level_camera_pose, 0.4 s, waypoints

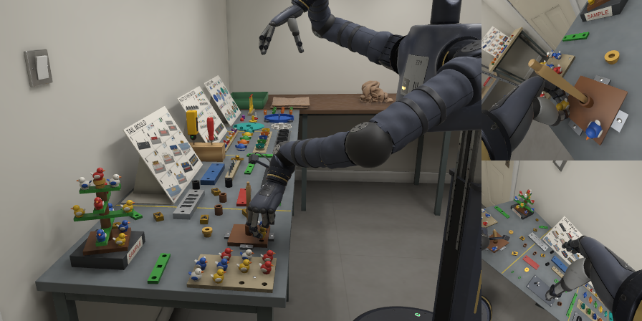R 129 73 1332, 0 100 0, -100 0 -5, 96, tips 15 -12 123, 21 106 124, 4 106 125, -13 107 122, -28 104 102. L 37 533 1006, 0 100 0, 62 0 78, 15, tips 15 -32 124, 24 -62 126, 6 -62 125, -10 -43 56, -22 -42 51. Base. Camera 1374, -1 31 95, 100 3 0
R532518583500600500400500495096t500500500i500500500m500500500r500500500l500500500 L509633501500600500562500578015t500500500i500500500m500500500r500500500l500500500 B500500500

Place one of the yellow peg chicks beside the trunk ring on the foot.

L509635501501600500562500579001t501488497i499506498m500504499
